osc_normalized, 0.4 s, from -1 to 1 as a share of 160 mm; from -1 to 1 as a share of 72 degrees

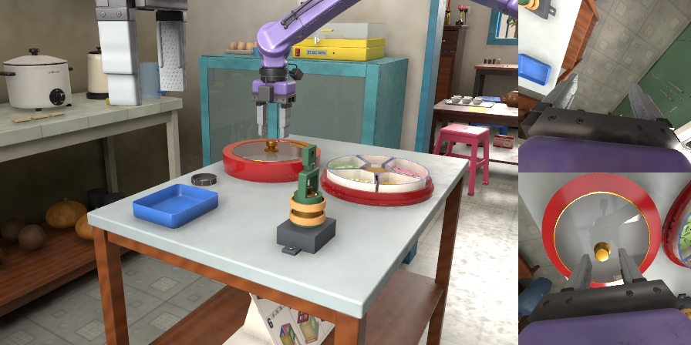R 606 -395 92, -1 0 -100, -95 31 1, 50. L 595 245 281, 0 0 -100, 0 100 0, 94. Base. Camera 375 671 339, 23 -92 -31, -97 -24 0

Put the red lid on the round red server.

[0.021, -0.006, -0.060, 0.000, 0.000, 0.000, -0.06, 0.000, 0.000, 0.000, 0.000, 0.000, 0.000, -1.00, 0.000, 0.000, 0.000]
